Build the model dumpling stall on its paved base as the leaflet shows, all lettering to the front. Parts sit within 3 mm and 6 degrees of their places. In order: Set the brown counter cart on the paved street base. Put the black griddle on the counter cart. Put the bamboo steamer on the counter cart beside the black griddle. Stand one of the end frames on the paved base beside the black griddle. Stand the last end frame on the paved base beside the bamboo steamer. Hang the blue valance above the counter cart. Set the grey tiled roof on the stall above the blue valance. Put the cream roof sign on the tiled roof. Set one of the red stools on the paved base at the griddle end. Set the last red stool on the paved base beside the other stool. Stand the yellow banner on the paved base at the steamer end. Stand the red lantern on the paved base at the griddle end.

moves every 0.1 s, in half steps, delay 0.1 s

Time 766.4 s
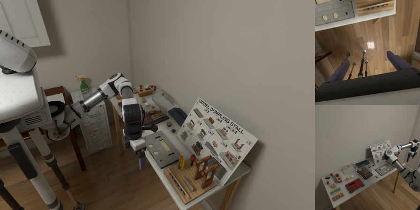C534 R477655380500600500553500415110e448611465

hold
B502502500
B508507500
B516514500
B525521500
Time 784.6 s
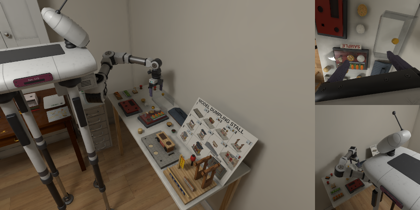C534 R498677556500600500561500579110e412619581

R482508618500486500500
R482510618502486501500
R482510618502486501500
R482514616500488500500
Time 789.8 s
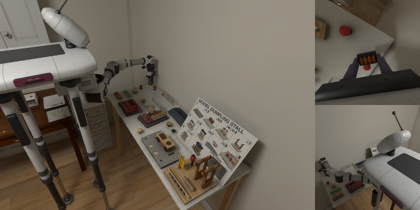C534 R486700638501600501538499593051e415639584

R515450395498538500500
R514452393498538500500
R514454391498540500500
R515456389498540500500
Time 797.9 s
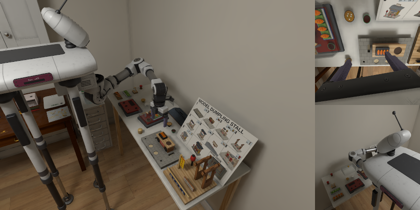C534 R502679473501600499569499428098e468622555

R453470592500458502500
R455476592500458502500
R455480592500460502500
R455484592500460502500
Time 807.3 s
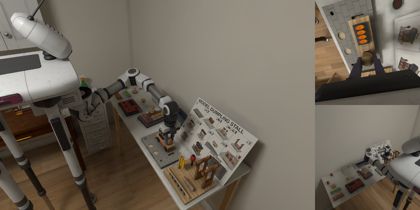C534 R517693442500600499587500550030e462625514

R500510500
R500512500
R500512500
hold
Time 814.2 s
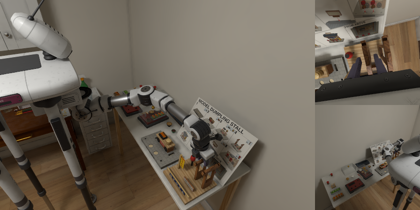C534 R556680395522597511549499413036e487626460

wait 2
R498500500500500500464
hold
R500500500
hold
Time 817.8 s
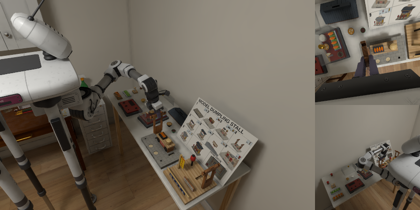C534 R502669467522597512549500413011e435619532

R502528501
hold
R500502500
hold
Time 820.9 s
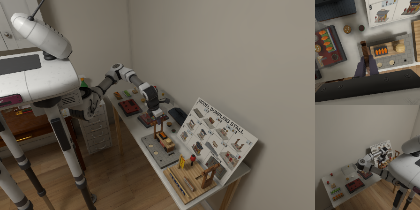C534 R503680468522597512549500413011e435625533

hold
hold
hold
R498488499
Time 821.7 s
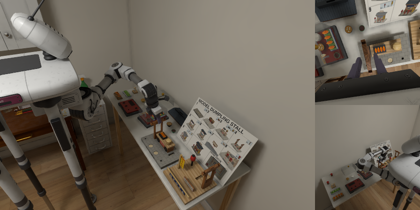C534 R501674467522597512549500413036e435622533

R537476435
R560490412
R569496404
R570496402
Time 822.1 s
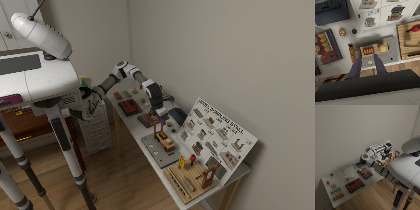C534 R509669454521597512549500413036e446617525

R568496402
R568496402
R570496400498500499500
R570496400
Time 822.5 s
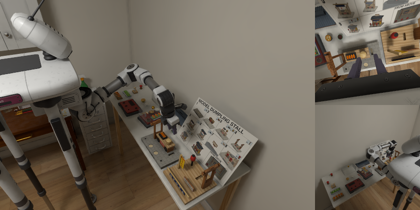C534 R523668434521597512549500413036e464615508

R570496402
R570496402
R570498402
R570498402
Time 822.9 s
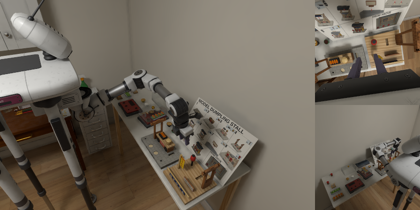C534 R536667414521597511549499413036e477616488

R570498402
R571498404
R567498407500500500500
R560498419
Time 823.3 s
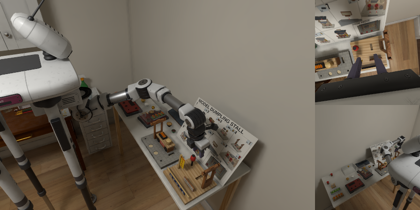C534 R550666394521597511549499413036e484618464

R551500431
R538510455
R525520477
R513518495
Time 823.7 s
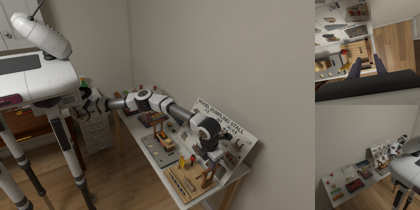C534 R559667382520597511549500413036e485622442

R506508499500500498500
hold
hold
hold
R505516503
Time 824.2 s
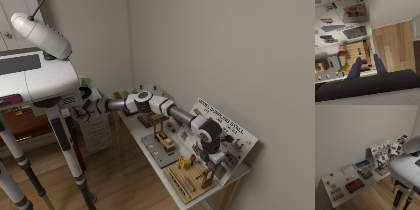C534 R560669382521597511549499413036e485623440

R507532504500500498500
R512546507
R512546505
R509540504
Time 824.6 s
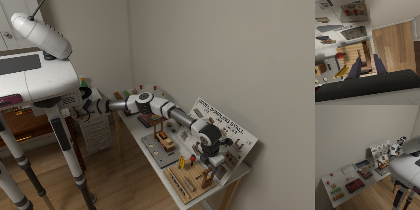C534 R562675383522597511549498413036e486626441

R507532502
hold
R500506502
R500500500
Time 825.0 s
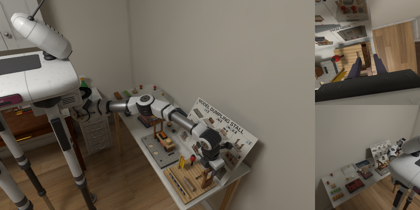C534 R563680383522597511549498413036e487629442

hold
hold
R500500500500500500464
hold
hold
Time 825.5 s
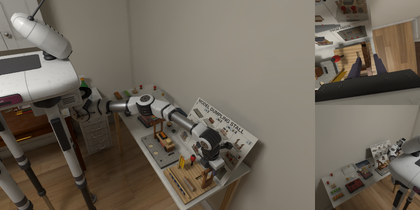C534 R563680383522597511549498413035e487629442

hold
hold
hold
R500494500
R500482500
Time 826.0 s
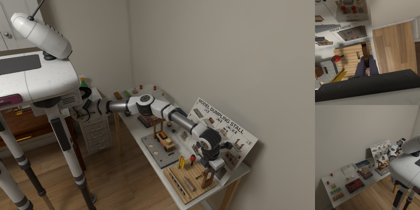C534 R563680383522597511549498413011e487629442

R500468498
R498460499
R496448507
R493434522
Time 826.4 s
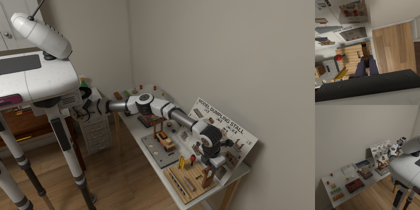C534 R563675383522597511549498413011e486627441

R487428545
R474432567
R461444582
R450454587
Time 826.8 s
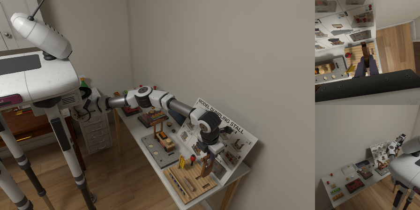C534 R560662391523597511549498413011e485619450

R441464585
R435468587e472476610
R433478585
R429494580
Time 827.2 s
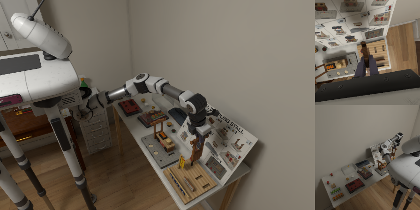C534 R549654408523597511549498413011e481612472

R426518573
R423540563
R426554558
R429558553501500504500
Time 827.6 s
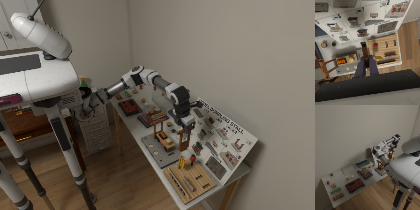C534 R534656423523597511549498413011e473611492

R441558544
R461558533
R482554519
R494542510
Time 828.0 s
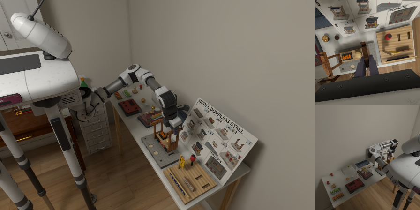C534 R523668432522597511549499413011e467615505

R499526502
hold
hold
hold
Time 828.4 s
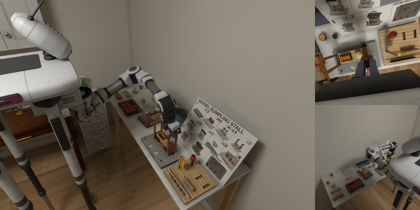C534 R522674433521597511549500413011e467617506

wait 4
R502502501
R502508501500500498500
R502510501
R500512500
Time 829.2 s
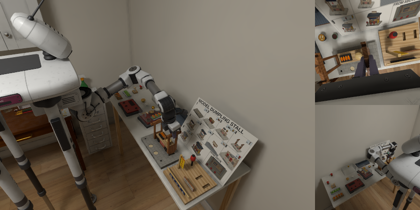C534 R522675433522597511549499413011e467618506

R500510500
R500510500
R500510500
R500512500
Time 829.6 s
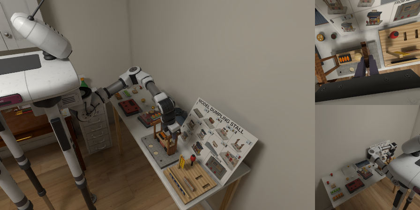C534 R522677433522597511549499413011e467619507

R500512500
R500510500
R500510500
R500512500
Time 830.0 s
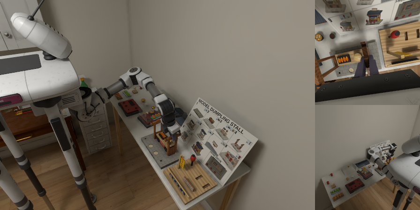C534 R522679433522597511549499413011e467620507

hold
R500504500
hold
hold
R500502500500500500521
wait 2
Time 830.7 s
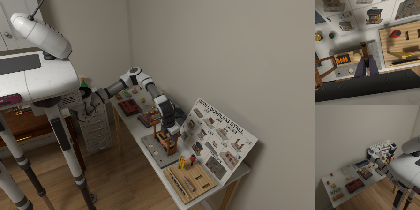C534 R522680433522597511549499413011e467620507

hold
hold
hold
hold
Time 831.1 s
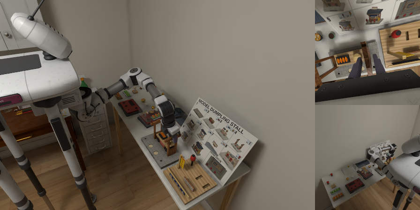C534 R522681433522597511549499413032e467620507

hold
R500490498
R495474497
R491458496
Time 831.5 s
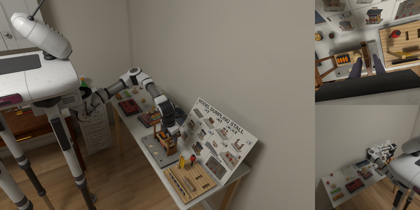C534 R522679433522597511549499413032e467620507

R488448495
R490444486498494500500
R496448476499482502500
R503456464497470505500
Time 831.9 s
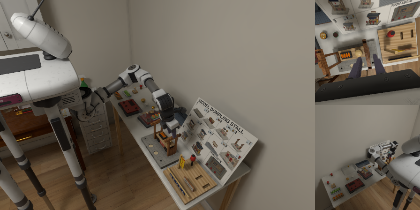C534 R520669431522597511551498414032e466615506

R506460457498464507500
R507466455495460505500
R507472455495460505500
R508486457495460503500
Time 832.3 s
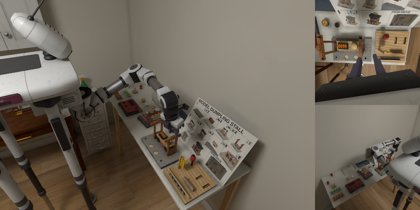C534 R521661423515598513571499430032e470610496

R507496455497460503500
R507506455495460503500
R507512455495462503500
R507518455495462503500
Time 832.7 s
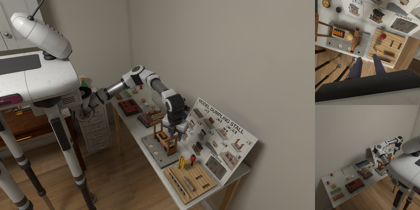C534 R523661414508599513588499453032e475609487

R507520453494462501500
R507524453494460501500
R507526455494460500500
R509528454494460500500
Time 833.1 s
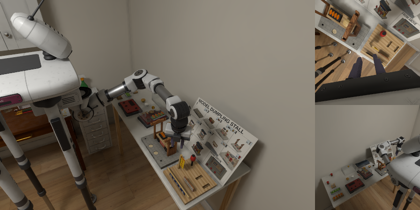C534 R524665405503599511598500478032e479611478

R509530452492462500500
R509536452492462500500
R509544454494462500500
R509554454494460500500
